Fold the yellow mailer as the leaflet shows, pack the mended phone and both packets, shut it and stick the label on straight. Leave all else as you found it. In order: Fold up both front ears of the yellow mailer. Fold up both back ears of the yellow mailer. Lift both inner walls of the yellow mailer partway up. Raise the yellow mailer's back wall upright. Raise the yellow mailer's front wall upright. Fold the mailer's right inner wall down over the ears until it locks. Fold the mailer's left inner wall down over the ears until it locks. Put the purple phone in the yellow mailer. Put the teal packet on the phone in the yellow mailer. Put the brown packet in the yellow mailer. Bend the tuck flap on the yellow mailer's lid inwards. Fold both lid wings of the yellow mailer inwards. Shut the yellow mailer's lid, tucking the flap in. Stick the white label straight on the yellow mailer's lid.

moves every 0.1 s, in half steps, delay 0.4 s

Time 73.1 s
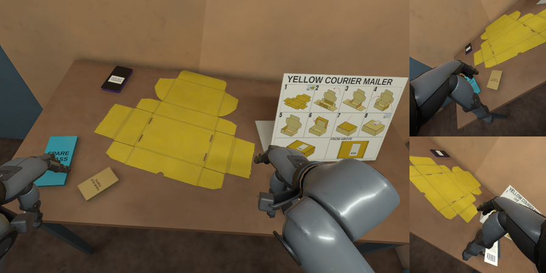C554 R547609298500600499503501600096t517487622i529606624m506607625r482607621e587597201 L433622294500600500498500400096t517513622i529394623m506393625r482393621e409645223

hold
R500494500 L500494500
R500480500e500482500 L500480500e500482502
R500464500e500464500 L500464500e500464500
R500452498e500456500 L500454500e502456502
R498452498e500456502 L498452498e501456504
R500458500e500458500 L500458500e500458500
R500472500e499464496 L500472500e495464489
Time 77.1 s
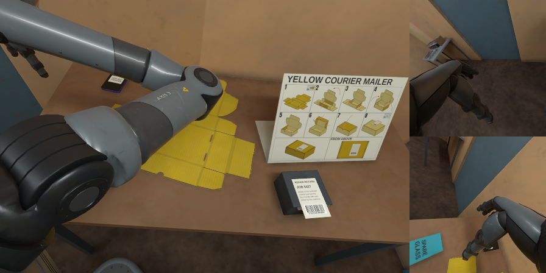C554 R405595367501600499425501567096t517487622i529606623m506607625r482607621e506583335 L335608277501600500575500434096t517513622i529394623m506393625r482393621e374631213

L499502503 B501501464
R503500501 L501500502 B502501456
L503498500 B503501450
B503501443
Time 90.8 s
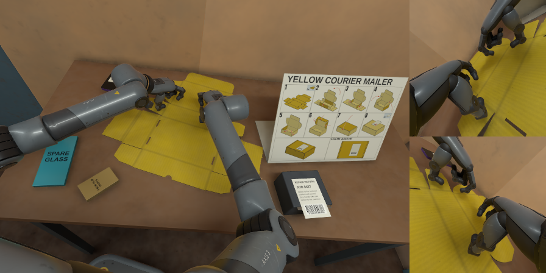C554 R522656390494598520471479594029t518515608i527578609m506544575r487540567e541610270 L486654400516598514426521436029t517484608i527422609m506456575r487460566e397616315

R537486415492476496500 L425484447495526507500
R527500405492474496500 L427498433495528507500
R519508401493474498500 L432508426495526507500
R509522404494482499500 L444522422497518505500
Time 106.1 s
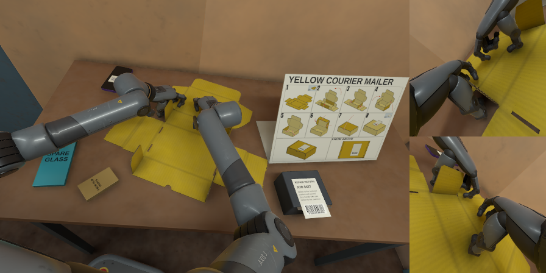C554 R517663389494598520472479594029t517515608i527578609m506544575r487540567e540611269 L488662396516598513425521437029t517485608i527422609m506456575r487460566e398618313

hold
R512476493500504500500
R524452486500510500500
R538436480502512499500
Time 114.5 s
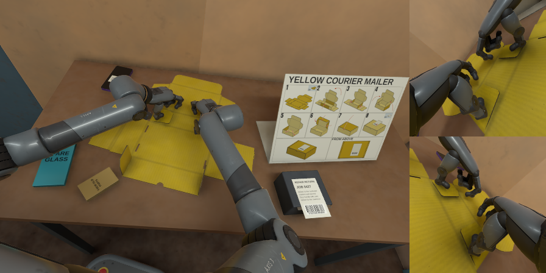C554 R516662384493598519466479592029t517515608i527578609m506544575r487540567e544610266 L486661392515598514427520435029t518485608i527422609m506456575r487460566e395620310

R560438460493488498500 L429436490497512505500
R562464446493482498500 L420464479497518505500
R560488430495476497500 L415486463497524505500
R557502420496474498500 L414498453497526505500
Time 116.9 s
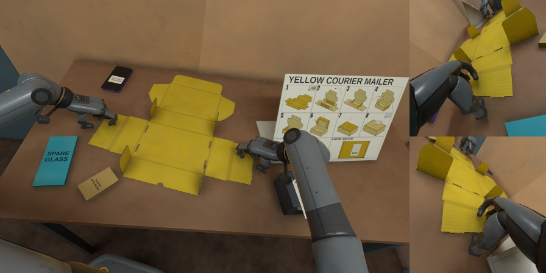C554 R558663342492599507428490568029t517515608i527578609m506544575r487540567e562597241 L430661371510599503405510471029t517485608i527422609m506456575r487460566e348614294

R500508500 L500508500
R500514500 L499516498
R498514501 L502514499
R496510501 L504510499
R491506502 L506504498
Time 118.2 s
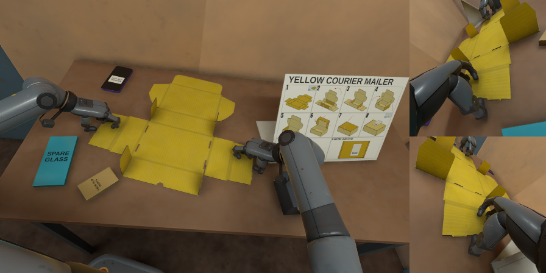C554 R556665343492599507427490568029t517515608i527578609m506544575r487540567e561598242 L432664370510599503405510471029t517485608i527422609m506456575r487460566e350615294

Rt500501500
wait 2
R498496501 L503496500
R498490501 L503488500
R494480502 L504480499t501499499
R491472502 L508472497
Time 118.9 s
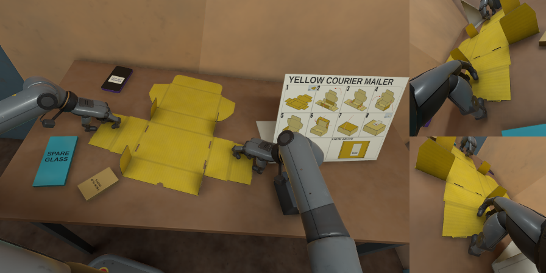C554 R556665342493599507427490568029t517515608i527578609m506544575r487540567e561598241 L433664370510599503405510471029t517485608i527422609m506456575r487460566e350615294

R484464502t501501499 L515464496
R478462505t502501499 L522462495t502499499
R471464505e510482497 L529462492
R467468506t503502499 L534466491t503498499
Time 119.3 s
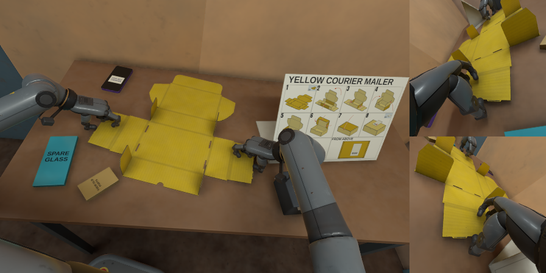C554 R555662343493599507427490568029t516515608i527578609m506544575r487540567e562597241 L433661370509600503405510471029t516485608i527422609m506456575r487460566e350615294

R468474508 L534474491
R474480505t504502499 L528482493t503497499
R496490501500492503500 L504490499499508498500t504498499
R522498496500486503500 L480498503500514497500t503498499
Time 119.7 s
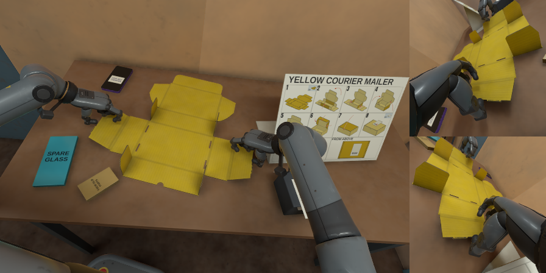C554 R552654343493600507427490568030t516514608i527578609m506544575r487540567e564594240 L436653369509600503405510471030t516486608i527422609m506456575r487460566e350614296

R538514493500490500500 L463516508t500501500
R539532492t498499501 L459534509500502500500t498502501
R529542492 L468542508
R522540495 L478540505
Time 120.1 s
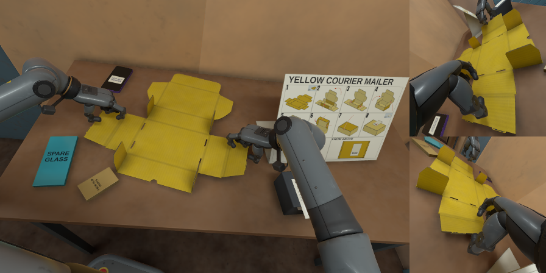C554 R549650344492599507425490565028t519516607i527578609m506544575r487540567e565592240 L439649369510599503404510475028t519483607i527422609m506456575r487460566e351613299

R513524497t499499500 L487524503
hold
R500500500 L500500500
hold
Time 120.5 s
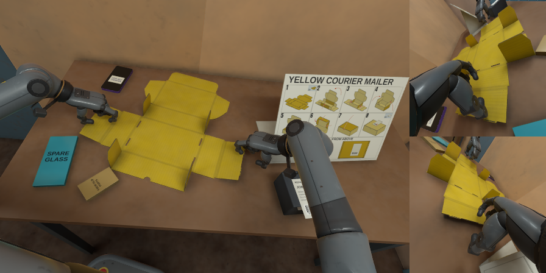C554 R557657342492599506423490563028t518516608i527578609m506544575r487540567e563594242 L431657370510599502403510478029t518485608i527422609m506456575r487460566e348612297

R498500501 L500500503
R491504502500502500500 L488498514500504500500
R481508502 L475496527500506500500
R476510501500504500500 L471500531500506500500
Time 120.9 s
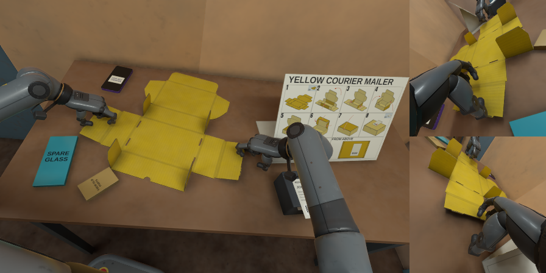C554 R558659342492599506423490563029t517515608i527578609m506544575r487540567e563595243 L431658371510599502403510478029t517485608i527422609m506456575r487460566e348612296

R476512501 L470508526500506500500
R477512500500502500500 L478522517
R477512500500504500500 L488532507
R477512500500504500500 L496524501
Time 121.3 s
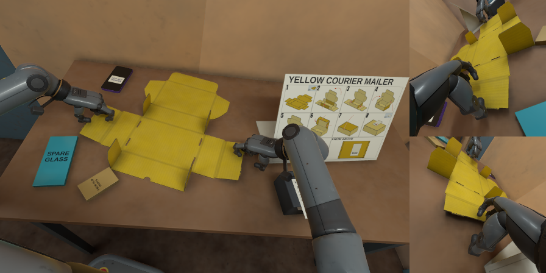C554 R555661342492599506424490564029t517515608i527578609m506544575r487540567e563596242 L427658375510599502402510481029t517485608i527422609m506456575r487460566e348611298

R478510502
R486506501501502502500
hold
R500502500500500500500
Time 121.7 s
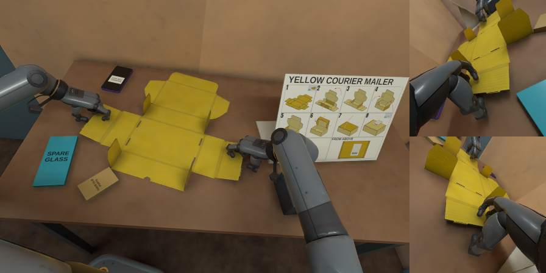C554 R550663343492599506426490566029t517515608i527578609m506544575r487540567e562597241 L423663378510599502402511483029t517485608i527422609m506456575r487460566e349611299

hold
hold
R498500501505500503500 L506500498501500494500
R496498501508500507500 L512498496503500490500
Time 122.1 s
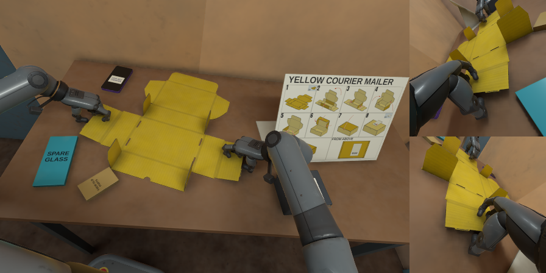C554 R547664343492599507426489567029t517515608i527578609m506544575r487540567e561599241 L423664378510599502402511483029t517485608i527422609m506456575r487460566e349611299

R490498503 L515498493502500493500
R484498505501500502500 L516498495
R482500504 L518500496498500501500
R485500504499500498500 L516500498
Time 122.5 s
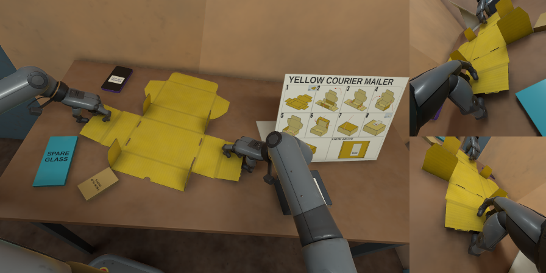C554 R547665343490599509427486566029t517515608i527578609m506544575r487540567e561599240 L424664378513599502402513483029t517485608i527422609m506456575r487460566e349612299

R491500502 L509500498500500503500
R496498501499500498500 L503500498
hold
hold
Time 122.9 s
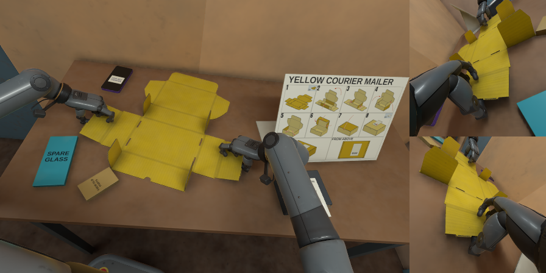C554 R544664344489599510427485566029t517515608i527578609m506544575r487540567e561600240 L428663377514599502403515483029t517485608i527422609m506456575r487460566e350613298

R497498502499500498500 L503498498
R494492502498500497500e507490505 L508492497500500503500
R491480502498500497500e508484504 L509480498499500506500
R491466502498500497500e508482501 L510464497
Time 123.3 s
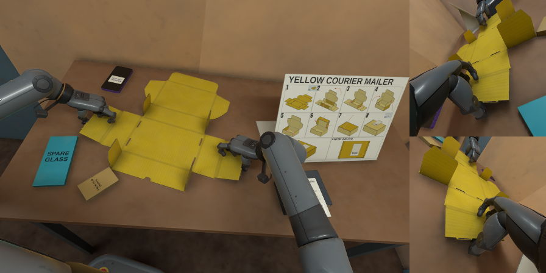C554 R543664344490599509427486566029t517515608i527578609m506544575r487540567e561600240 L428663376513599502402514483029t517485608i527422609m506456575r487460566e351613299

R482446504e513478500 L518444494500500503500
R472428507 L528428491
R457424511 L541424488
R446428515 L554428485t500499499
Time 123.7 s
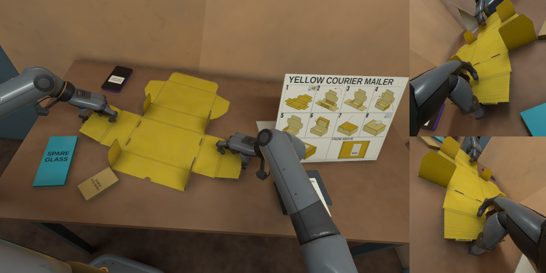C554 R542661345492599508426489567029t517515608i527578609m506544575r487540567e562598241 L430660376511599502402511483029t517485608i527422609m506456575r487460566e351612300

R435440518 L566440481
R431450519t501501500 L574450480499502498500
R428464518 L572464479
R432476518t501501499r500500499 L566476481
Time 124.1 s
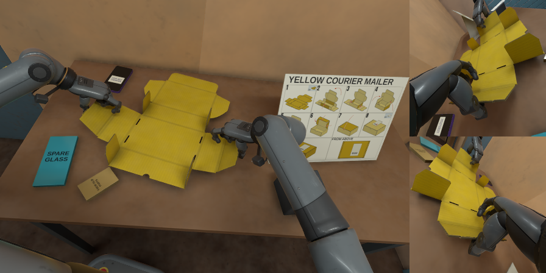C554 R534646347492599508426489567030t517514608i527578609m506544575r487540567e564593241 L437645374510599502402510482030t517486608i527422609m506456575r487460566e350610303

R460488511t501502499 L540488489
R491500502 L506498498r500501500
R537512489t502502499r500499499 L462514510t502498499e482504481
R575526479 L425528521
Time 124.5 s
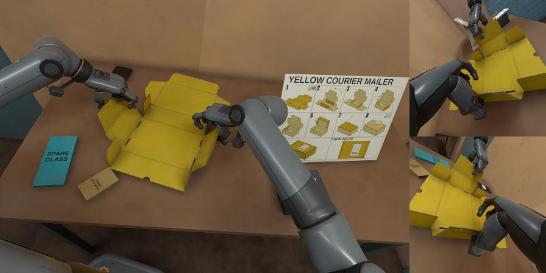C554 R519636351492599507426490566030t516514608i527578609m506544575r487541568e564592247 L452635369510599502402510484030t516485608i527422609m506456575r487459567e357609309

R585546476r500498499 L415544524
R580558478 L419556523500498500500
R568556482r500499500 L432556520t500501500
R554540488t499499501r500501500 L447542516
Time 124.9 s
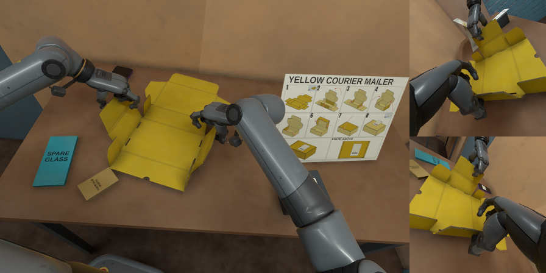C554 R520636351493599507426490566029t517515608i527578609m506544575r487541567e564592247 L452636369510599502402510484029t517485608i527422609m506456575r487460567e358610309

R544504488 L456504512
R537470489t499499500 L462464510
R521450488 L476426501
R505442491 L491410492
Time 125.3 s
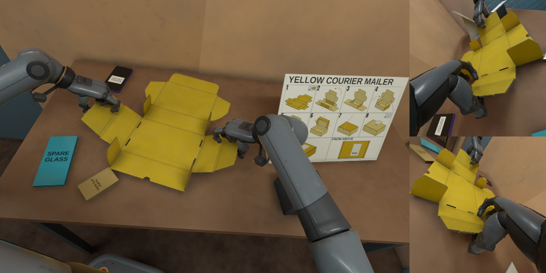C554 R538649346492599508426489567028t518516607i527578609m506544575r487539566e564593241 L434648375511599502402511483028t518484607i527422609m506456575r487460567e350610303

R498440494 L499440493
R499446496 L500478497
R499466498e507478499
hold
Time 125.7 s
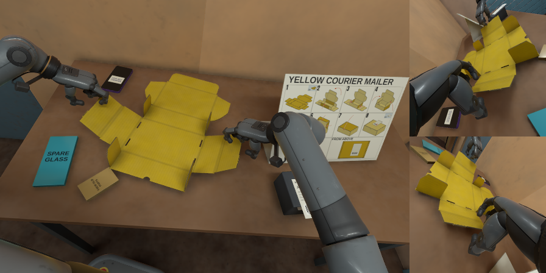C554 R544642343492599508426489567029t517515608i527578609m506544575r487540566e566590238 L427638376511599502402511483028t518484608i527422609m506456575r487460567e346606302

hold
hold
hold
hold
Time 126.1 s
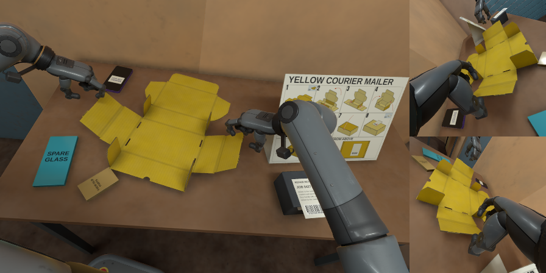C554 R544632343492599508426489567029t517515608i527578609m506544575r487540566e568585237 L427632375510599502402510483028t518484608i527422609m506456575r487460567e345604303

Lt499501501i500499502m500500501
Lt499505507i500493509m500499511r500501505
Lt499514514i501483514m500490531r500499524
Lt500523513i502478511m500462545r499473549
Lt500522506i501484505m500441535r496445547
Lm500449515r495437525
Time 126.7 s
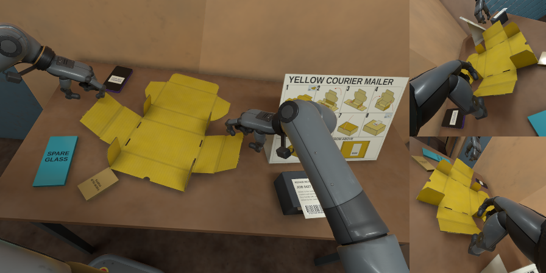C554 R544632343492599507426489567029t517515608i527578609m506544575r487540566e568584237 L427632375510599502402510483030t517485608i527421611m506456576r487460567e345604303

L500500500t500506499i500496499m500475501
Lm500491499r498482498
hold
hold
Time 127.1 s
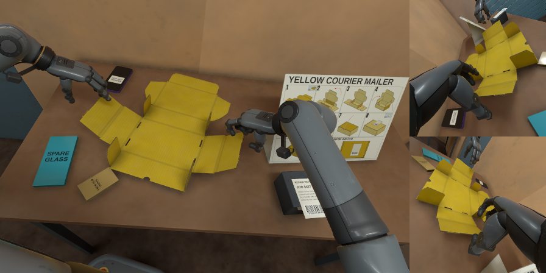C554 R544632343492599507426489567029t517515608i527578609m506544575r487540566e568584237 L427632375510599502402510483090t517509623i529397624m506410625r485422622e345604303

Rt500499501i500501502m500500501
Rt500496507i500507509m500501511r500499505
Rt500487514i501517514m500510531r500503527
Rt500477513i502522511m500538545r498529550
Rt500477506m500559535r496557547
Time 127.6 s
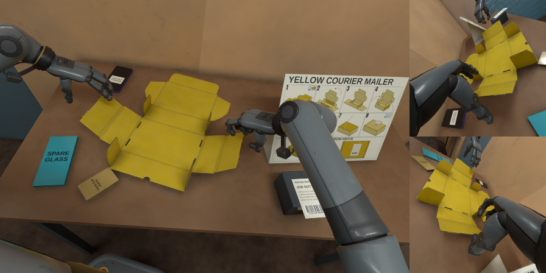C554 R544632343492599507426489567029t517515608i527578609m506544575r487540566e568584237 L427632375510599502402510483096t516513622i529394623m506393625r482393621e345604303

Rt500486500m500551515r495556525
Ri500504500m500525501r497532505
Rm500509499r498517498
hold
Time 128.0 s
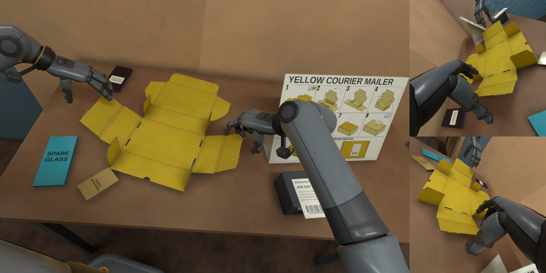C554 R544632343492599507426489567070t517496623i528600624m506567618r487554610e568584237 L427632375510599502402510483096t516513622i529394623m506393625r482393621e345604303

R487502503499500498500t500504501i499495501m500495500r500500498 L514500504501504502500t500495502i499510502m500506500r500505500
R461504505i500495501m500495500r500497499 L537502514502514503500t500489502i498516502m500511500r501511500
R437508511498498497500t500505501i500497500m500495500r500497499 L557504524504522505500t500489502i499515501m500512500r501511500
R418510516498498497500t500506501i500502499m500501500r500498500 L575506530504526505500t500489500i499511500m500512500r501511500
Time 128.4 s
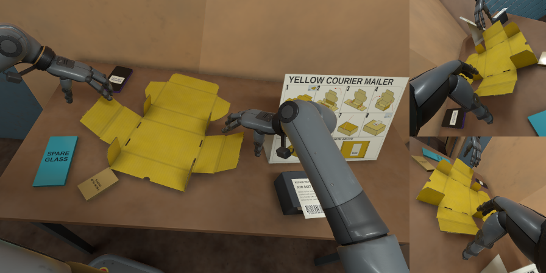C554 R544632343492599507426489567096t517488622i529605624m506606625r482603622e568584237 L427632375510599502402510483096t516513622i529394623m506393625r482393621e345604303

R410510518498498497500t500509502i500502499m500499500 L583506531505528506500t500490500i499510500m500512500r501511500
R406510516498498497500t500499500i501505498 L586506532505530506500t500490500i499511500m500512500r501511500
R407510515498500497500t500497500 L586506532507530505500t500489500i499511500m500512500r501511500
R410512515498500497500 L585508530507530505500t500490500i500505500m500510500r501511500
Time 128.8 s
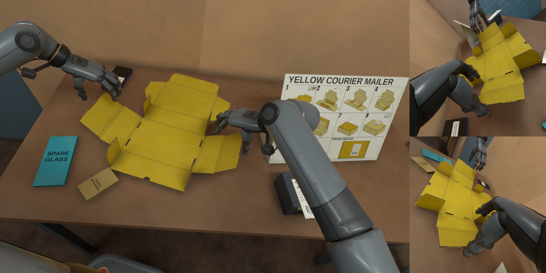C554 R534634344494600506426492566089t517493623i528596627m506601625r483601621e567586239 L436633379508600503400508495078t517502624i527410625m506405624r483405621e351604310

R411522516498498497500 L571516526505526506500t500491500i500503500m500505500r500505499
R417534517498498497500 L548530519504518505500t500499500i500504500m500501500r500504499
R425548518498498497500 L523530510503508500500t501486498i499511498m500505499r500502500
R435560518 L507514502502502499500t500497500i500500499m500502500
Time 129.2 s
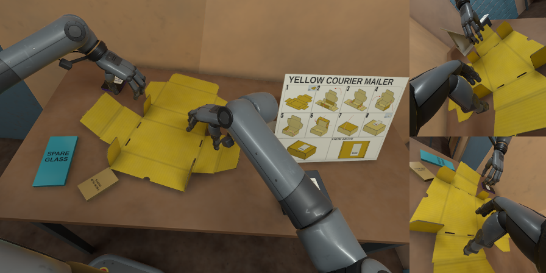C554 R513636348497600503425495566088t517494624i528596626m506600625r483600621e564591247 L455635386504600505402503519050t517489624i526424625m506421625r484419621e370601324

R444564516499500498500 L500502500t500491498i500502499m500504499
R458558515 Lt500504501i500495501m500499501
R475540510 Li500497501
R490518503 Lt500505501
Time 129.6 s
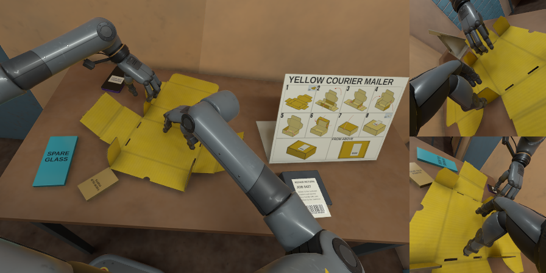C554 R496645352499600500424499565088t517494624i528596626m506600625r483600621e558598258 L464640390502600506405500530033t517478623i526431624m506426624r485425621e384597330

Lm500499500
hold
R502498499
hold
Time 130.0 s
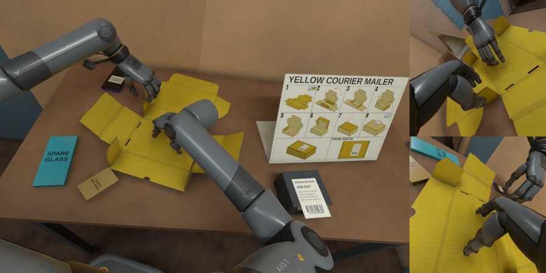C554 R488656355500600499424500565088t517494624i528596626m506600625r483600621e551604263 L464640390502600506405500530036t517479624i526427625m506426625r485425621e384597330

R500502500
R500510500
R500518500
R500520500
R500518500
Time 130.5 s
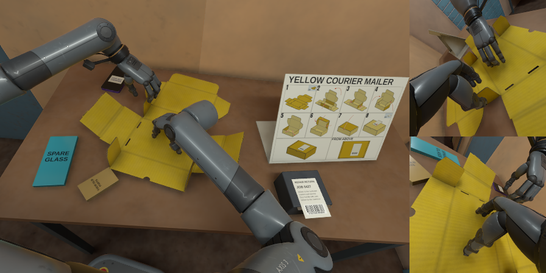C554 R488656355500600500424500565088t517494624i528596626m506600625r483600621e551605263 L464640390502600506405500530039t517481624i526426625m506425625r485425621e384597330

R500514500
R499512498
R499514498t500503501m500499500
R502514499t500509502i500501500m500497500
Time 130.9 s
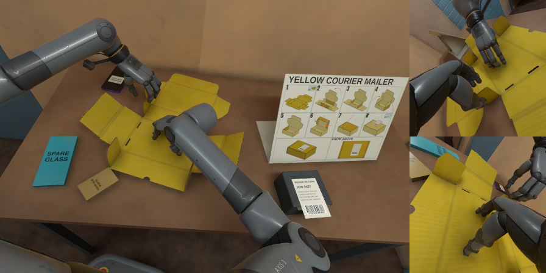C554 R488659355500600500424500565088t517494624i528596626m506600625r483600621e550606263 L464640390502600506405500530039t517481624i526426625m506425625r485425621e384598330

R502514499t500514502i500498500m500496500
R502512499t500518503i500496501m500494501
hold
Rt501511501i500498500m500497500
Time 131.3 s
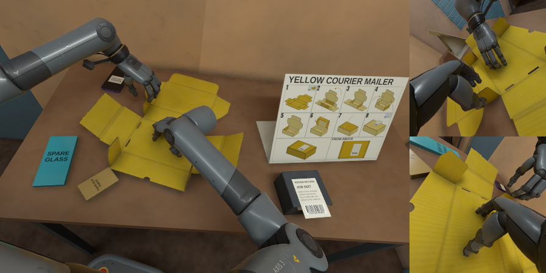C554 R488661355499600501424499565089t517493624i528596626m506600624r483600621e549606263 L464640390502600507405500530039t517481624i526426625m506425625r485425621e384597330

Rt501505500i500500499m500499500 L500504503t500496500i500504500m500503500r500503500
Rt501504500i500502499 L497518505t500494500i499506500m500506500r500505500
Rt501502500m500501500 L494532505t500494500i499506500r500505500
Rt501500500i501505498m500502500 L497540505t500494500i499506500m500506500r500505500
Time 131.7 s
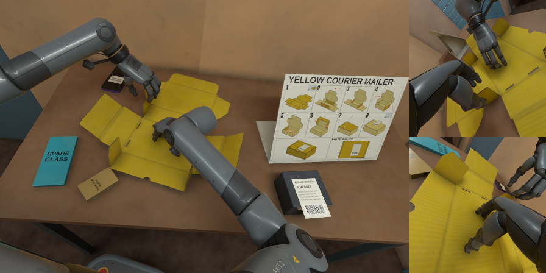C554 R488661355500600500424499565079t516500625i528595627m506598625r483600621e549606263 L464640389502600507405500530039t517481624i526426625m506425625r485425621e384597330

Rt501499500 L499542506t500495500i499506500m500506500r500505500
Rt501498500i501506498m500503500 L501536504t500495500i499506500m500506500r500505500
Rt500498500 L500526503t500495500i499506500m500506500r500505500
Rt500497499 L500514503t500495500i499507500m500506500r500505500
